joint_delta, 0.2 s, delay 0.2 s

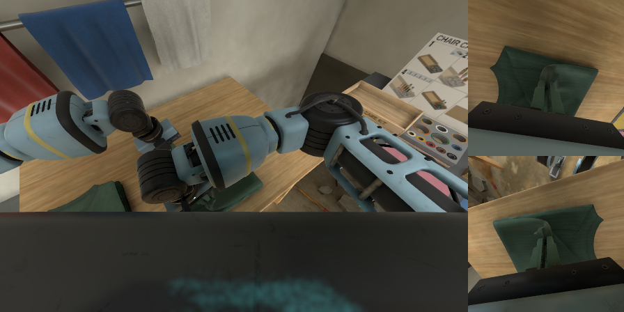R joints 102 -9 -97 104 77 -99 78, 295 87 908, 12 -17 -98, -58 79 -21, 6. L joints 93 53 -82 116 76 -78 -80, 452 202 907, 11 -17 -98, 58 -79 20, 8. Torso joints 451. Base. Head 0 57. Camera 157 0 1352, 54 0 -84, 0 -100 0

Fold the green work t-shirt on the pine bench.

R469498487488476535495499 L484499482489483492489498 B500500500
